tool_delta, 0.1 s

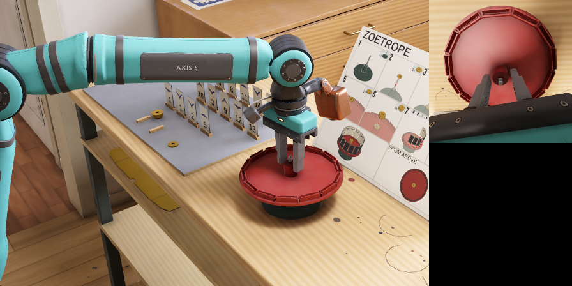R 94 787 1250, -1 100 -1, -62 0 78, 36. Camera 888, -4 51 86, 100 8 0

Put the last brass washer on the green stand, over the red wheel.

R503515454500500503500
